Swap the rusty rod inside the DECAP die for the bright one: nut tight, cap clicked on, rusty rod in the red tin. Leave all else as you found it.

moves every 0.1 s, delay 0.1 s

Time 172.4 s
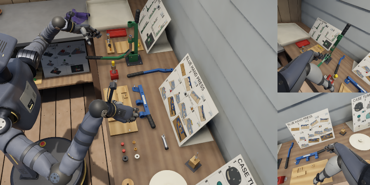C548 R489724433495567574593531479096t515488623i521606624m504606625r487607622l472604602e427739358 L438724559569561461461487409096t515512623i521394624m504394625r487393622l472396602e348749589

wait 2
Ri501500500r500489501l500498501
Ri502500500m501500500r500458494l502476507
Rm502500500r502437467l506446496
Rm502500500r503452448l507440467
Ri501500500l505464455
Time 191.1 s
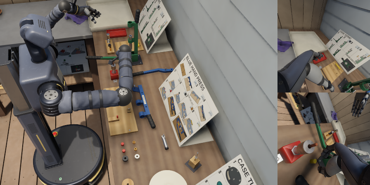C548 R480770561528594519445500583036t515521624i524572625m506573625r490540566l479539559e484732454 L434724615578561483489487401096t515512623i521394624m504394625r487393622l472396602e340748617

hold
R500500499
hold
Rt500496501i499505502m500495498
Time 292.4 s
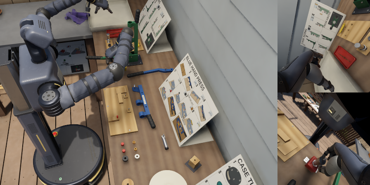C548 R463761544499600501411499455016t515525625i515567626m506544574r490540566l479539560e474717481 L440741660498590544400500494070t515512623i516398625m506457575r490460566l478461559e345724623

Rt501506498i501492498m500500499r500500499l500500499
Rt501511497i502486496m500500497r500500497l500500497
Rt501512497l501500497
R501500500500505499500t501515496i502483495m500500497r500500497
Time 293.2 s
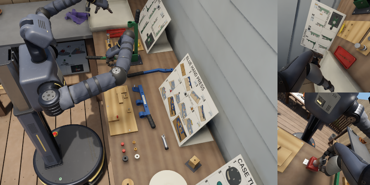C548 R464762544500600500400500495013t514527624i515566626m506544568r490540560l479540555e477717474 L440740660497589545400500494070t515512623i516398625m506457575r490460566l478461559e345724623

R501500500501554500500t503513497i502484495m500500497l500500498
R501500500500553501500t503511497i501486496m500500497r500501498l500501498e510485452
R501500499501552501500t503509498i501489497m500500497
R501500499501551500500t502507499i501491498m500501498l500501499e499466465
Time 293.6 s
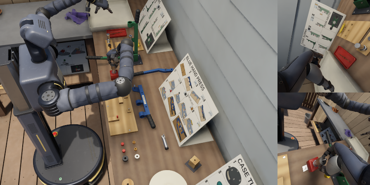C548 R464762544500600499426501567013t514527624i515565626m507544564r491541557l479540552e484714454 L440740660498590545400500494070t515512623i516398625m506457575r490460566l478461559e345724623

R501500499501545500500i501492498r499501499l500501499e492455478
R500500499501539500500i501491498
R500500500501537500500t502506499i501492498r499502500
R500500500501534500500i501493498m500500501r500501501l500500501e474444510
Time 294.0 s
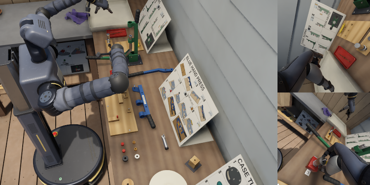C548 R464762544500600500481500598014t515526625i515566626m507545563r490542556l478541551e482696444 L440741660497590545400500494070t515512623i516398625m506457575r490460566l478461559e344724623

R500500499500532500500t502505499i501494499m500499502
R500500499500531500500m500499503r500499502l501499502e475464517
R499500499500534500500t502507498i501492498e491490512
R500500499500538500500m500501500r500501500e499502514
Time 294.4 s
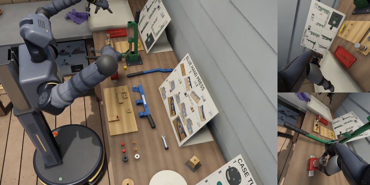C548 R464762543500600500529500596014t515526624i515566626m507544565r490542558l479541553e471676449 L439741660497590544400500494070t515512623i516398625m506457575r490460566l478461559e344724623

R500500500500542500500t501505499r500501499l500501500
R500500500500547500500t501508498i501489497m500500499l500501499
R499499501500551500500t501514497i502485496e485498538
R500499501500552500500t501517496i502483495m500500499r500500499l500500499e498519538
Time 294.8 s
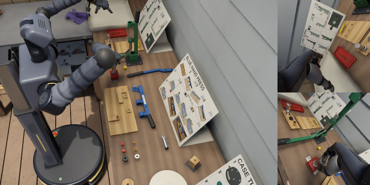C548 R464762543500600500581500558014t515526624i516565625m507545565r490543558l478541553e467675459 L440740660497589545400500494070t515512623i516398625m506457575r490460566l478461559e344724623

R500500500500552500500t502517495i502482494r500500498l500500499e510539536
R500500500500553500500t504516496i502484495m500501499e513551535
R499500500500548500500t503510498i502490498m500500499e509553533
R499500500499528500500t501503500i501497500m500499500r500500501
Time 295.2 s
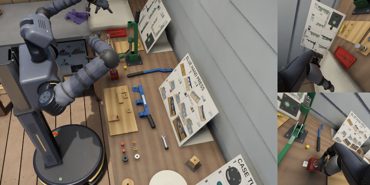C548 R464762543500600501599500484014t514526624i515565625m507545564r490542556l478541551e469689474 L440741660497589545400500494070t515512623i516398625m506457575r490460566l478461559e344724623

R499501500499503501500t500499500i500501500m500500501l500500501e505516502
R500501500500476501500t500498500i500502500m500500501e515514483
R500501499500457501500t500496500i500502500e518503468
R500500499500449500500t500495500i500504500
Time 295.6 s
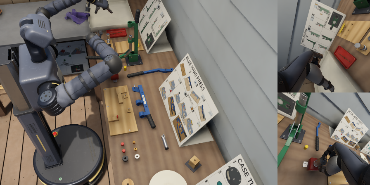C548 R464762544500600500600500494017t514524625i515568626m507545564r490542557l478541552e473699476 L440740660498590544400500494070t515512623i516398625m506457575r490460566l478461559e344724623

R500499499500448500500i500505499m500499505r500500503l501498503e517498455
R499500500500448500500t501498500m500499507r500500504l500499503
R500500499501448501500t501500500m500499507r500500504l501499505
R500501499501448501500m500500505r500497504l501499504e512515457
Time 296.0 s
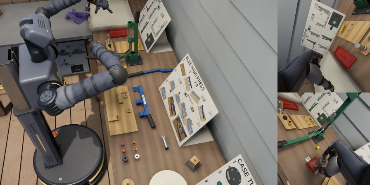C548 R464762544501600499576500565023t514520624i515573625m507543570r490542561l478540555e480699458 L440740660498590544400500494070t515512623i516398625m506457575r490460566l478461559e344724623

R501500499501450501500r500498504e506505465
R500499500501455500500r500499503l500500502e502498475
R501499501501460500500l500500501e501501486
R501499501500463501500
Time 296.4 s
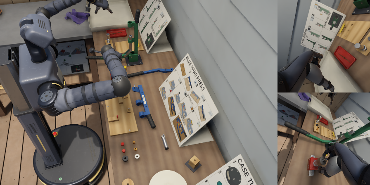C548 R464762543501600500514500599023t515521624i515573625m507543574r490540565l479539559e483702444 L440740660497589545400500494070t515512623i516398625m506457575r490460566l478461559e344724623

R501500500500463501500
R501500500501462501500
R501500500500459501500
R500500500500454500500
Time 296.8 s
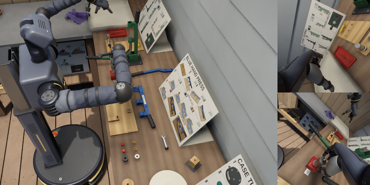C548 R464762543500600500459500591023t515521624i515573625m507544574r490540566l479539559e485711443 L440740660497589545400500494070t515512623i516398625m506457575r490460566l478461559e344724623

R500500500500450500500e497523534
R500500500500448500500
R499500500500448500500e488505548 Le499500500
R499501500500448500500e484496549
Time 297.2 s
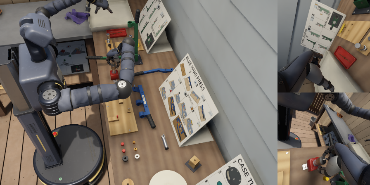C548 R464762543500600500408500539023t515521624i515573625m507544574r490540566l479539559e484722457 L440741660497589545400500494070t515512623i516398625m506457575r490460566l478461559e344723623

R500500501500448499500t500505500i499496500e480487550
R500500501499447499500e475482549
R500499500499457499500t500505500i500496500e478483538
R501499499499478498500t500504500i500496500
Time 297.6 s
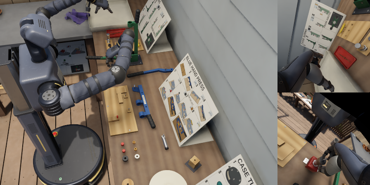C548 R464762544498600501407499464017t515525625i515570625m507544574r490540566l479539559e476718477 L440740660497589545400500494070t515512623i516398625m506457575r490460566l478461559e345724623

Rt500501500i501500500
Rt501505498i501496499
Rt501510497i501491498m500500497r500500497l500500498
Rt501508498l501500497
